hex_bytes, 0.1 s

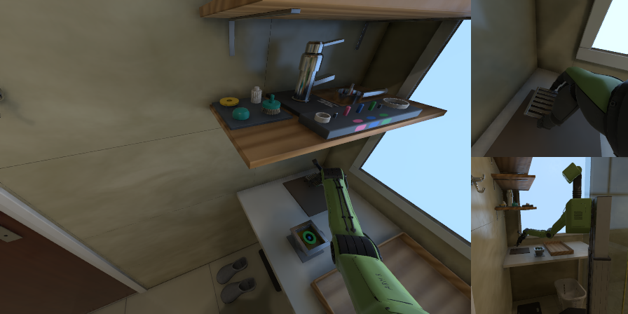R 426 612 566, -20 88 43, 91 0 42, 49, tips 15 3 125, 15 89 126, 6 45 63, -10 43 56. Base. Camera 680, 0 63 78, 100 0 0

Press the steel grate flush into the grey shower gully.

77C79175C7DE7EA834A7E800800800800800800800800800800800800800800800
